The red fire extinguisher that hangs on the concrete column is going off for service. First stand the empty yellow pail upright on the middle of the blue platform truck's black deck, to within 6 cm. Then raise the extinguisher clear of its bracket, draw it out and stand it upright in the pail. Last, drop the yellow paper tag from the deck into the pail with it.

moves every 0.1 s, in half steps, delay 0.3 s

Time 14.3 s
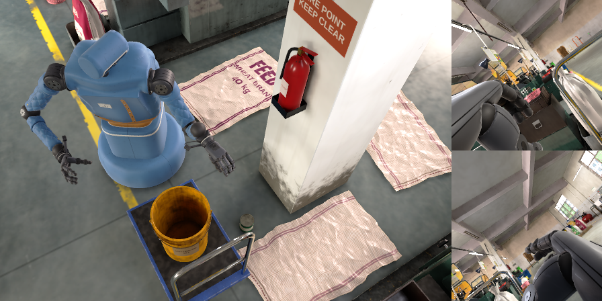C556 R341891483596496471472461412096t517487622i529606624m506607625r482607621e253900575 L508876476542578453443563553042t517482623i526424625m506424624r485424621e462913558

L542430534486464496500
L539430538488464495500
L535430542489466497500
L533430546487466498500
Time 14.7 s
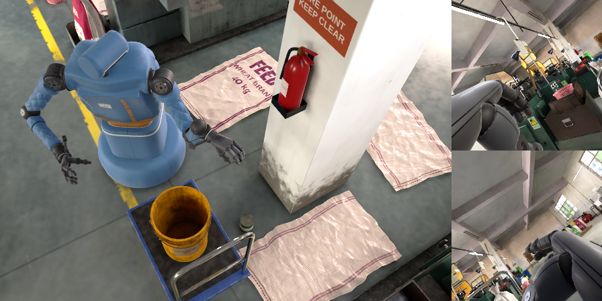C556 R341891483596496471472461412096t517487622i529606623m506607625r482607621e253900575 L519861482556572460433568530042t517482623i526424625m506423624r485424621e464908546

L531430551486464496500e525464463
L529430555488464495500e528462468
L527430556488464495500e530458467
L527430556486464496500e531454469
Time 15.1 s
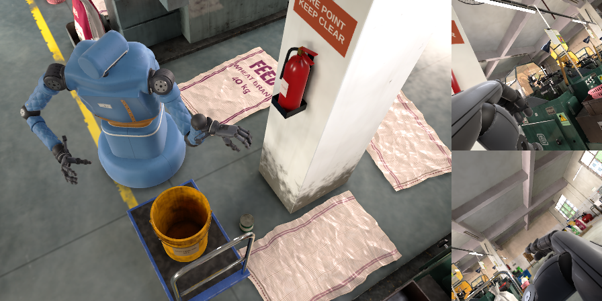C556 R341891483596496471472461412096t517487622i529606624m506607625r482607621e253900575 L526848490566568468430571509042t517482623i526424625m506423624r485424621e467903539

L529430555486466496500
L528432553489468497500
L522446543492474498500
L515462531495482498500
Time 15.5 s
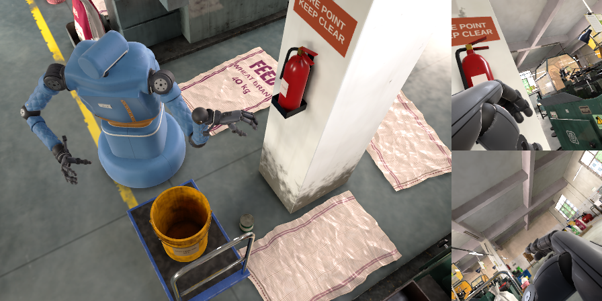C556 R341891483596496471472461412096t517487622i529606624m506607625r482607621e253900575 L534831504575563483434572480042t517482623i526424625m506423624r485424621e476891530

L507480517496490497500
hold
hold
hold
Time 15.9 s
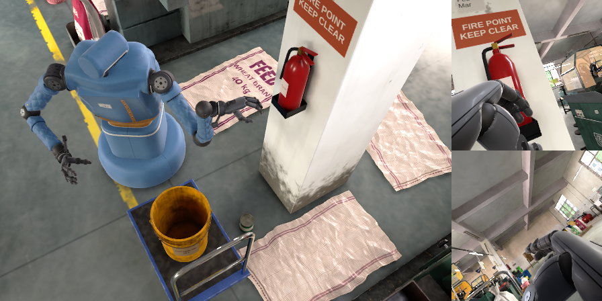C556 R341891483596496471472461412096t517487622i529606624m506607625r482607621e253900575 L538822512578562492439572465042t517482623i526424625m506423624r485424621e479884527

hold
hold
L497496502
hold
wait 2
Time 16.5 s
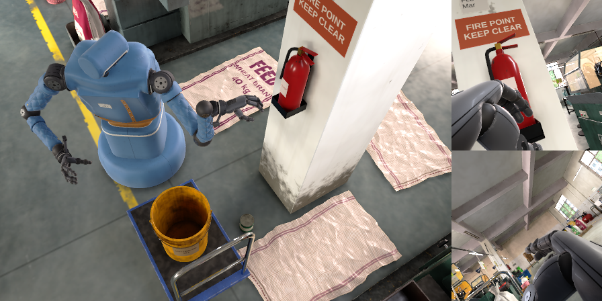C556 R341891483596496471472461412096t517487622i529606624m506607625r482607621e253900575 L538821512579561493441572464042t517482623i526424625m506423624r485424621e480884527

R499494503 L499494503
R499486503e502492499 L500486504e486490492
R499474503e503480498 L499474507e473480488
R499464503497500499500e504468500 L499464507498500501500e469468490
R499456503e504462500 L498458505e468460493
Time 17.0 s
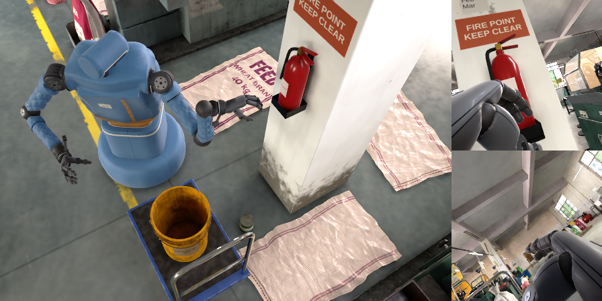C556 R341890483596496471472461412096t517487622i529606624m506607625r482607621e253900575 L538820512579561493441572464042t517482623i526424625m506423624r485424621e479883526

R499448503e505460502 L499450503e470452492
R499444503e505460502 L499444503e473448492
R499452503e504458500 L499450503e476452498
R499454503e503458498 L499454503e478456501
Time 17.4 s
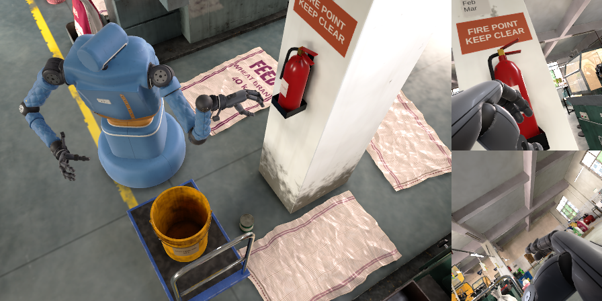C556 R341881483596495471472460413096t517487622i529606624m506607625r482607621e254892576 L538811513578562492440571464042t517482623i526424625m506423624r485424621e473874524

R500458500e503458498 L499458503e480460505
R501456502e505458497 L498458501e481458506
R499458503e503456498 L499460503e482460508
R499458503e503456498 L499456503e481458506
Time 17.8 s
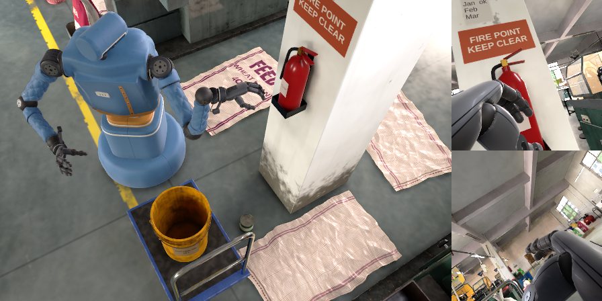C556 R341871483596496471472460413096t517487622i529606623m506607625r482607621e254883577 L538801514578562492440572464042t517482623i526424625m506423624r485424621e468863524

R498460501e503456498 L498458501e483458507
R501458502e503456498 L498456501e483456507
R501454502e503456498 L500456500e483454507
R498456501e503454498 L499458503e484456509
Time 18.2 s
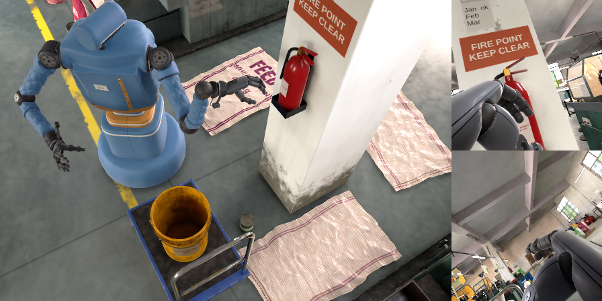C556 R341862483596496471472460413096t517487622i529606623m506607625r482607621e255873577 L538792514578561492440572464042t517482623i526424625m506423624r485424621e465853525

R498460501e503454498 L499460503e484458509
R499460503e503454498 L500458500e484456509
R501456502e503454498 L498456501e485454506
R500456500e503454498 L498454501e485454506
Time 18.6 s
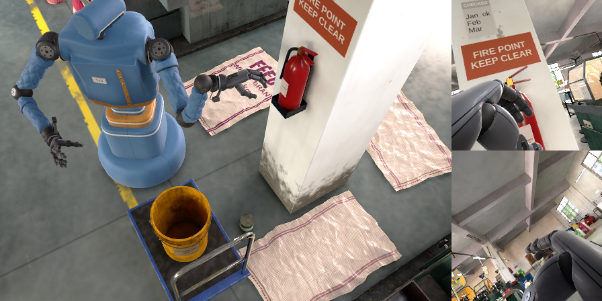C556 R341854483596496471472460413096t517487622i529606623m506607625r482607621e255866578 L538784513578561492440572464042t517482623i526424625m506423624r485424621e463846527

R498460501e503454498 L500458500e486454508
R499458503e503454498 L501458502e486454508
R499458503e503454498 L498458501e483456507
R500462500e503454498 L497462499e483458507
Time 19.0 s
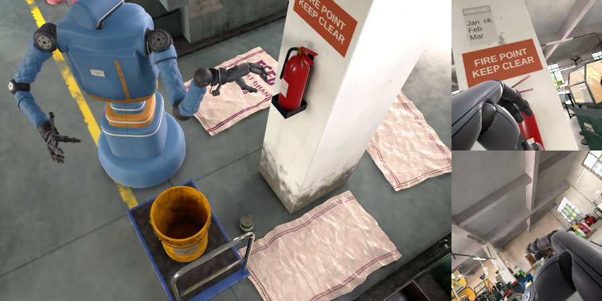C556 R341845483596496471472460413096t517487622i529606623m506607625r482607621e256856578 L538775513578561492440572464042t517482623i526424625m506423624r485424621e459835528

R500472500501500502500e505454497 L500472500e484464512
R501482502e503470498 L500482500e486476508
R499492503502500499500e503488496 L498490501502500499500e488490500
hold
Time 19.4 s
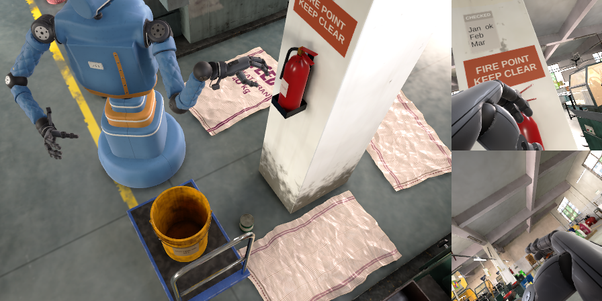C556 R341837483596496471472460413096t517487622i529606623m506607625r482607621e257844578 L538767513578562492440572464042t517482623i526424625m506423624r485424621e455823530

hold
L500494504
R499494503
L500494504498500501500
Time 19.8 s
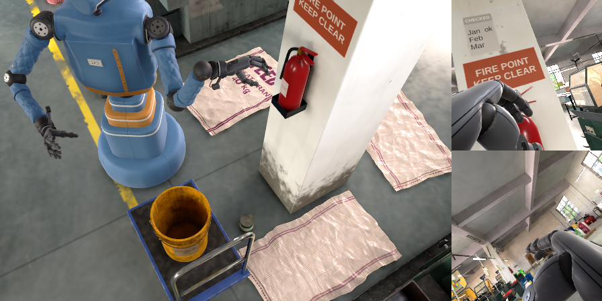C556 R341837483596496471472461412096t517487622i529606623m506607625r482607621e257842578 L538767512579561493441572465042t517482623i526424625m506423624r485424621e454822531

L510486510496502505500
L525472520493502508500
L542456534489502513500
L555442545486502519500
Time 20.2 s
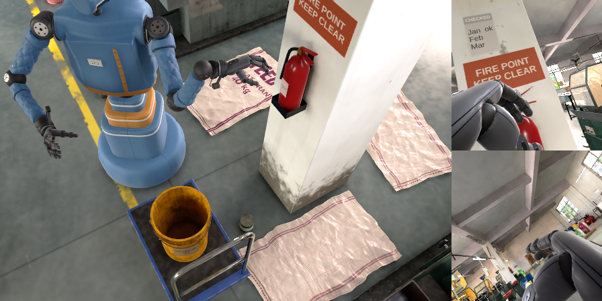C556 R341837483596496471472461412096t517487622i529606623m506607625r482607621e257842578 L538766512578562492440571464042t517482623i526424625m506423624r485424621e454822530

L563434552483502523500
L569434553481502524500
L574442555480504522500
L580454556480504522500
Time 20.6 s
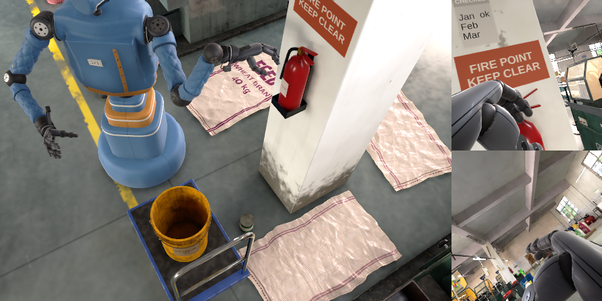C556 R341836483596496471472461412096t517487622i529606623m506607625r482607621e257842578 L550755521568571484430558458042t517482623i526424625m506423624r485424621e462803526

L580468556482504521500
L577482551484502520500
L561492539486502517500
L541494528491502509500
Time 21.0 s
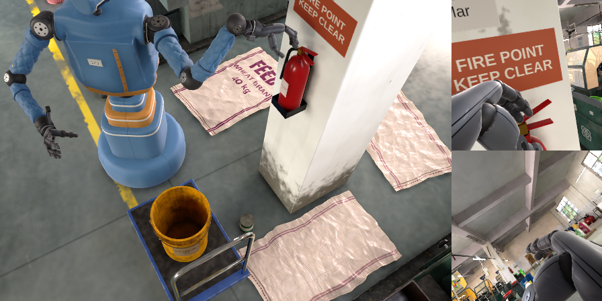C556 R341836483596496471472461412096t517487622i529606623m506607625r482607621e257842578 L566746532554579472420538454042t517482623i526424625m506423624r485424621e475779530

L519494514495500503500
hold
L497496502
hold
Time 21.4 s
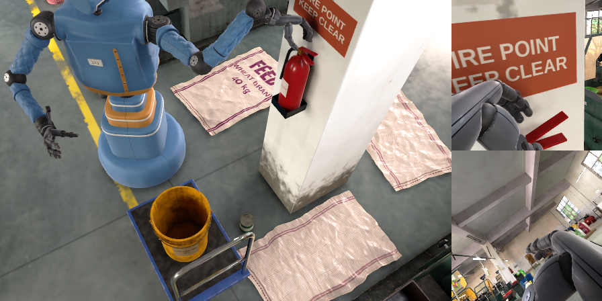C556 R341836483596496471472461412096t517487622i529606623m506607625r482607621e257842578 L576745537546582466417527452042t517482623i526424625m506423624r485424621e482770536

hold
L497496504
hold
L496494505
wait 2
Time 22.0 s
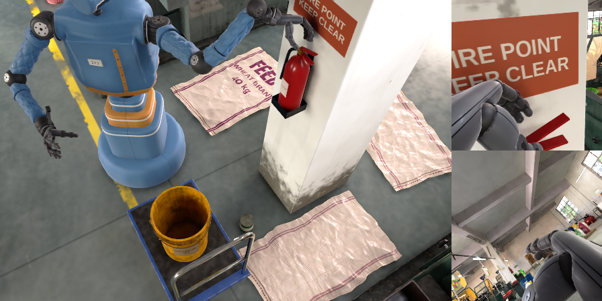C556 R341836483596496471472461412096t517487622i529606623m506607625r482607621e257842578 L576745538547581466417528452042t517482623i526424625m506423624r485424621e482770536

hold
L507512496503496501500
L515530489504494503500
L517544486504494503500
L516548484504494503500
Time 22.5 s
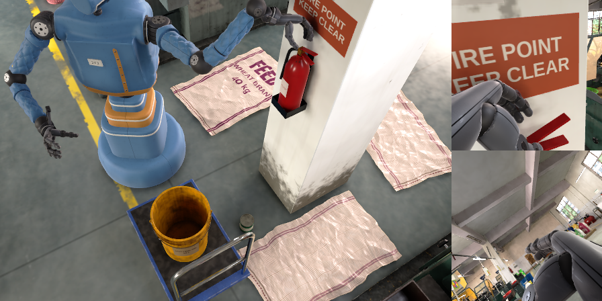C556 R341836483596496471472461412096t517487622i529606623m506607625r482607621e257842578 L576745538547581466417528452042t517482623i526424625m506423624r485424621e482771536

L515548485
L510546485
L506536490
L502524492
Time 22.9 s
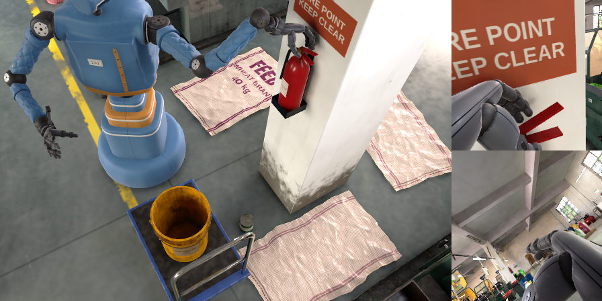C556 R341836483596496471472461412096t517487622i529606623m506607625r482607621e257842578 L580754534547583470418527449042t517482623i526424625m506423624r485424621e482776535

L501510497
hold
hold
Lt501494501i499507500m500507501
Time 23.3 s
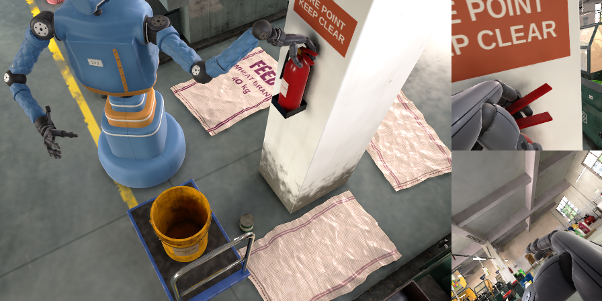C556 R341836483596496471472461412096t517487622i529606623m506607625r482607621e257842578 L582763531547583471419527449042t517482623i526424625m506423624r485424621e482783534

Lt502487501i499506501m500506502
Lt502485500i499513497m500512496
Lt503483499i499513497m500512496
Lt502485498i499512496m500512495
Li499512495m500511494
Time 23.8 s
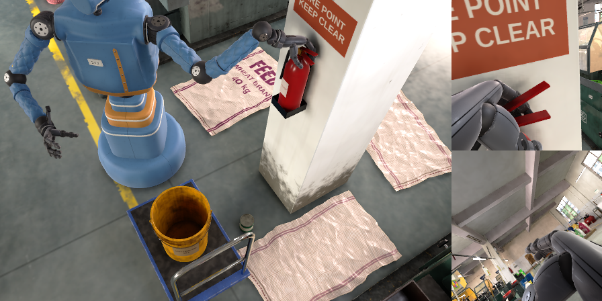C556 R341836483596496471472461412096t517487622i529606623m506607625r482607621e257842578 L582763531547583471419527449032t518477624i526429625m506428625r485424621e482782534

Li499512495m500511494
Li499511494m500511493
Li499511494m500510493
L495496503t501494498i499511494m500510493
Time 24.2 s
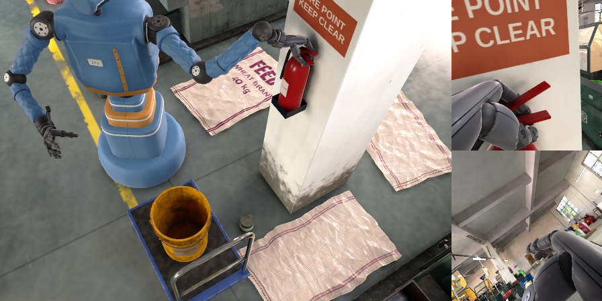C556 R341836483596496471472461412096t517487622i529606623m506607625r482607621e257842578 L582763531547583471419527449000t521458623i525443621m506443619r485424621e482782535

Lt502491496i499511493m500509492
Lt503486494i499511493m500509492
L495492503t504483493m500509492
L492482507t504480492m500509492
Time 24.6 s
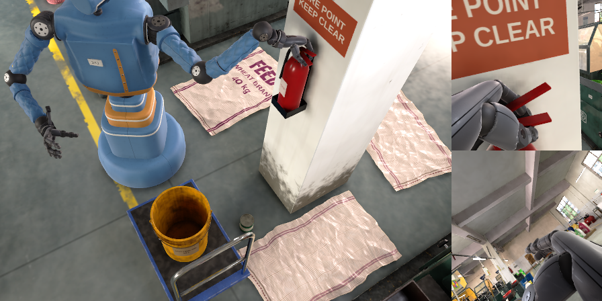C556 R341836483596496471472461412096t517487622i529606623m506607625r482607621e257842578 L583763531547583471419527449000t520461623i524450618m506451614r485424621e482783535

L489472513t505478491m500509492
L484462520
L480454530t503493499m500508492
L472450536t504490498m500508491
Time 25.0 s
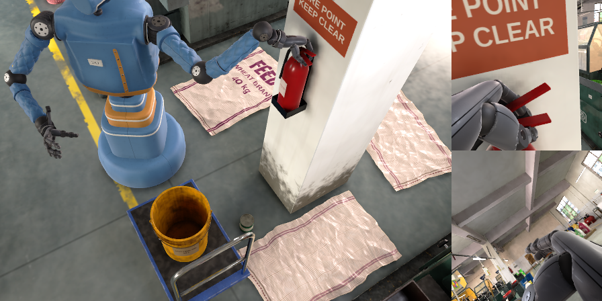C556 R341836483596496471472461412096t517487622i529606623m506607625r482607621e257842578 L582763531546584470418527449000t520460623i524450617m506455611r485424621e482782535

L468448541t505484496
L463422541t506476492m500508491
L468414536t507472489m500507491
L475412525
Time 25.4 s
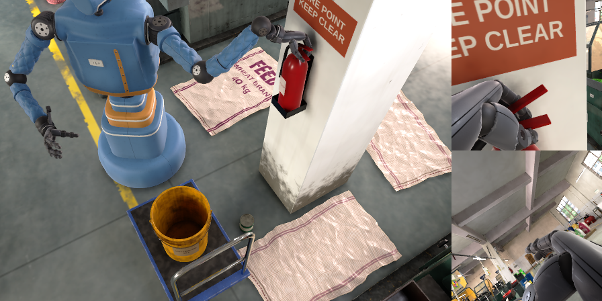C556 R342836483596496471472461412096t517487622i529606623m506607625r482607621e257842578 L580760537546584471418527449000t518465625i524451617m506462605r485424621e482780534

L483422510
L476424498
L459428488
L438444471
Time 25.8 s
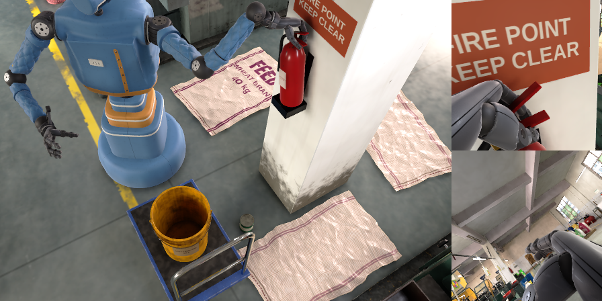C556 R341836483596496471472461412096t517487622i529606623m506607625r482607621e257842578 L576750542546583470419527449000t520462624i524451617m506462605r485424621e482774535

L423464456
L419476449
L417478450
L416480453500502500500
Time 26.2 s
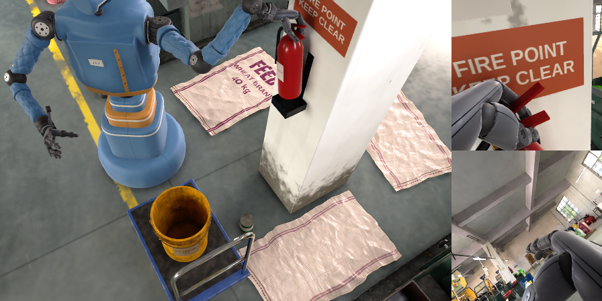C556 R341836483596496471472461412096t517487622i529606623m506607625r482607621e257842578 L568740537547583470419527448000t520462624i524451617m506462604r485424621e477769532

L418482456
L423490456503506501500
L425500457503510501500t502491497
L430514457503516501500t503487494
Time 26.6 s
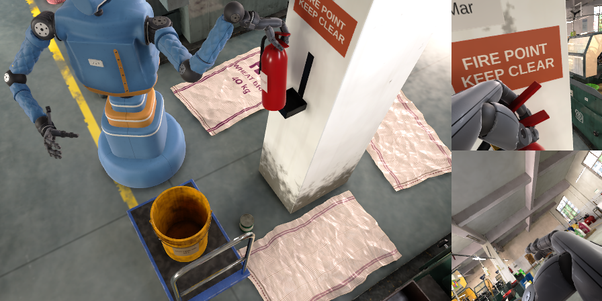C556 R341836483596496471472461412096t517487622i529606623m506607625r482607621e257842578 L554741526547583470418527449000t520461624i524451617m506462604r485424621e469773527

L433524455503520501500t504482492
L438534455504524503500t505475490
L441540455504528503500t506474489i499509494
L442544457503528501500
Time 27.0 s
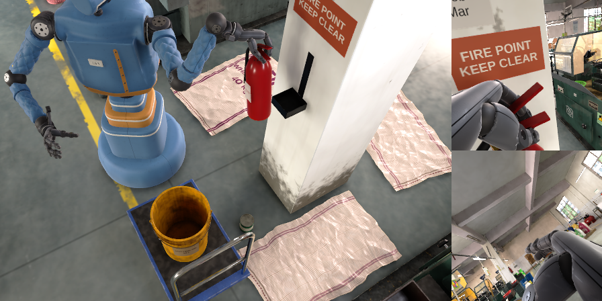C556 R341836483596496471472461412096t517487622i529606623m506607625r482607621e257842578 L537748513544583466414528457000t520464624i524452616m506464603r485424621e456784521

L444546458503528501500
L445544460504530503500
L446544461504530503500
L447542463503528501500
